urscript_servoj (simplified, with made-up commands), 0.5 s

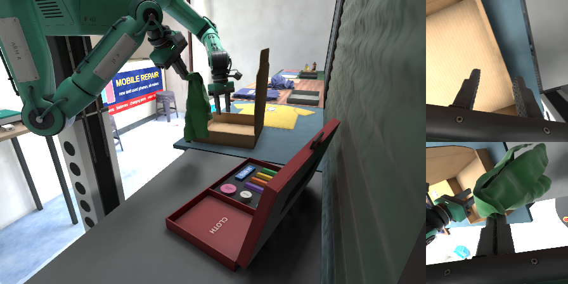R joints 5 3 -36 133 28 -102 65, 364 43 341, 15 58 -80, -19 -78 -60, 2. L joints 26 62 -67 120 42 -68 35, 396 294 160, 13 -5 -99, -42 -91 -1, 45. Torso joints 901. Base. Camera 779 -627 448, -39 83 -40, 91 42 -1
right: servoj([0.0815, 0.0555, -0.6303, 2.3187, 0.4812, -1.7786, 1.1351])
right: rq_move(249)
left: servoj([0.4483, 1.0751, -1.1609, 2.0947, 0.7399, -1.1955, 0.6044])
left: rq_move(151)
set_torso([0.901])
set_base([0.000, 0.000, 0.0000])

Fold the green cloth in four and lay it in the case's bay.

right: servoj([0.0630, 0.0909, -0.6909, 2.2233, 0.4221, -1.7177, 1.0919])
right: rq_move(255)
left: servoj([0.4491, 1.0723, -1.1613, 2.0961, 0.7380, -1.1992, 0.6068])
set_base([0.000, 0.000, 0.0002])
